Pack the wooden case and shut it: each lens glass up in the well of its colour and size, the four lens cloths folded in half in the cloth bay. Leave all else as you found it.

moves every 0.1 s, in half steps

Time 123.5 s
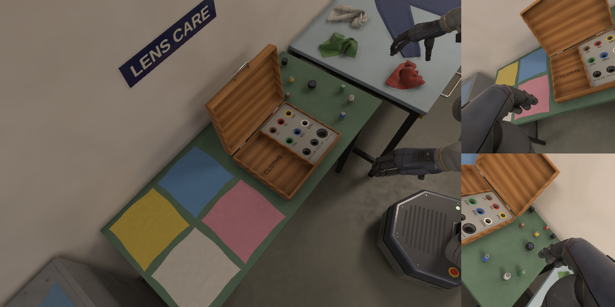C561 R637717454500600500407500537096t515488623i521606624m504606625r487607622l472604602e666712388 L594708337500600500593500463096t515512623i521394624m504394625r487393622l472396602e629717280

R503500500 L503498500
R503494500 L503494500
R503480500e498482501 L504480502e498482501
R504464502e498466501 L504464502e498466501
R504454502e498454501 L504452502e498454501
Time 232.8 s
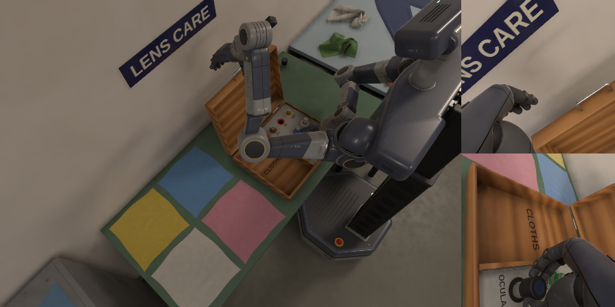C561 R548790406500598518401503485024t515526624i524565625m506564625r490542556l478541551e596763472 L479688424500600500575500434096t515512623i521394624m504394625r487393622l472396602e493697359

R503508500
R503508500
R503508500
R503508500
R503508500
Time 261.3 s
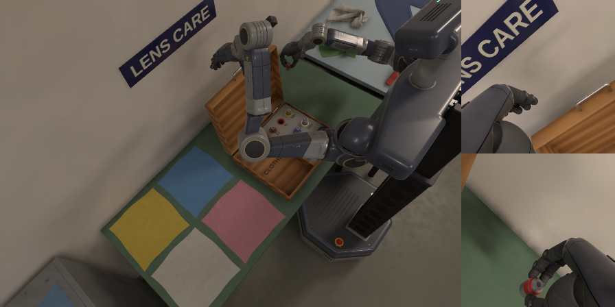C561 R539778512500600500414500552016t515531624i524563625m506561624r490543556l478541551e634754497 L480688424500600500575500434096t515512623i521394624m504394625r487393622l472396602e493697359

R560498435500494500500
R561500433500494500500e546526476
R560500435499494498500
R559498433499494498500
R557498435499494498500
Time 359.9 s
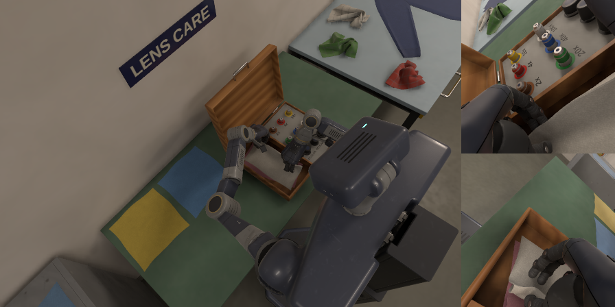C561 R533800388500600500434500425022t515529624i524566626m506565625r490540562l478539556e613770379 L499800418500600500434500425022t515471624i524435625m507434625r490459563l479460556e465745325

Rm500501500r500500502l500500502 Lt500502500i500498500m500499500l500500502
Rr500500502
Rr500500502l501500502 Lr500501501l500500502
Rr500500502 Lr500501501
Rr500500502
Ll501501501
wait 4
R500496497 L500496497
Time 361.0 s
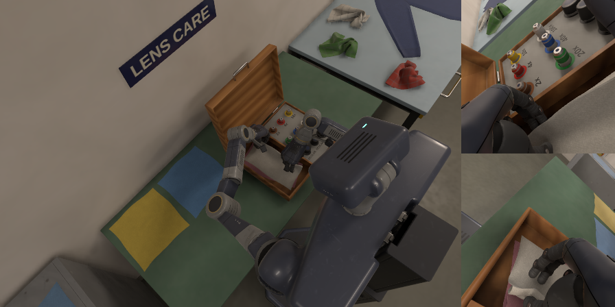C561 R533800388500600500434500425023t515527624i524566626m506566625r490540566l479539559e613770379 L499800418500600500434500425023t515472624i524434625m507434625r490460566l479461560e465745325

R500490497 L500490497
R500484497 L500484497
R500480497500502500500 L500480497
R500474497 L499474496
R499468496 L499468496
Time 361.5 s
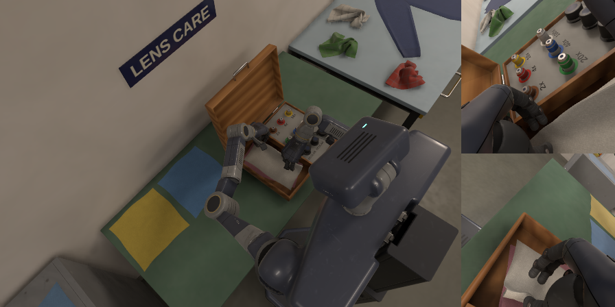C561 R533794388500600500433500426023t515527624i524566626m506566625r490540566l479539559e612769381 L499795418500600500434500425023t515472624i524434625m507434625r490460566l479461560e463743325

R498464494 L498464494500502500500e490480504
R496462493 L496462493
R496464493 L498462491
R495468491 L496466493
R496474493 L495472491
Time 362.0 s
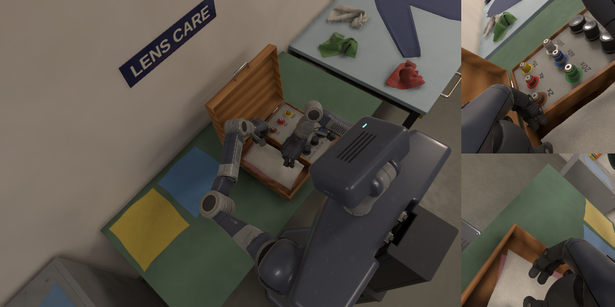C561 R531785387500600500433500425023t515527624i524566626m506566625r490540566l479539559e611767386 L498785417500600500433500425023t515472624i524434625m507434625r490460566l479461560e460739324

R496478493 L496478493
R498484494 L498484494
R499490496 L499488496
R500494497
hold
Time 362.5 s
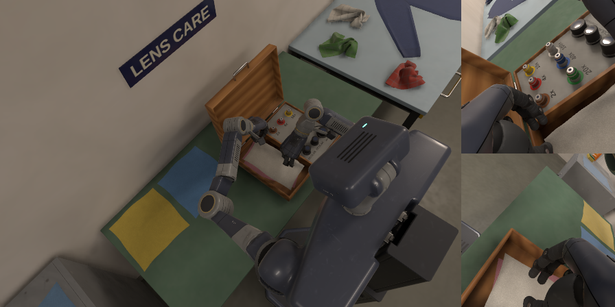C561 R531782387500600500433500426023t515527624i524566626m506566625r490540566l479539559e610766388 L498782416500600500433500425023t515472624i524434625m507434625r490460566l479461560e459738324

hold
R495498491t500496500i500504500m500505500 L496496490t500504500i500496500m500496500
R491494484t500488500i500512500m500513500 L491492484t500513500i500487500m500488500
R482490473t500480500i500520500m500520500 L485490473t500521500i500480500m500480500
R475488466t500482500i500517500m500517500e480496523 L479486463t500518500i500482500m500483500
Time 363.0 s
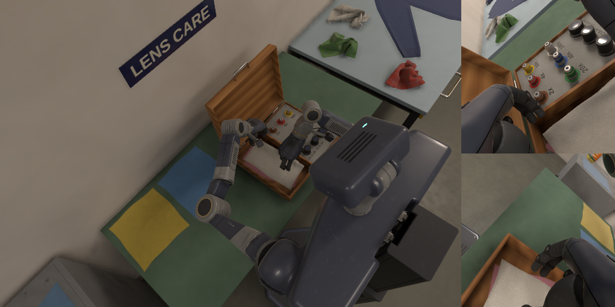C561 R528781383500600500433500425054t515513625i524582626m507582625r490540566l479539559e608766389 L495781412500600500433500425054t515487625i524418625m507418626r490460566l479461560e457739321

R468486457502498499500t500489500e472496529 L467484452i500490500e466502461
R461484449e461498528 L460484445499498498500e462502453
R453488446e451502526 L455488441e464506449
R450494445e447502525 L448494440
R448498447e446502523 L443498441
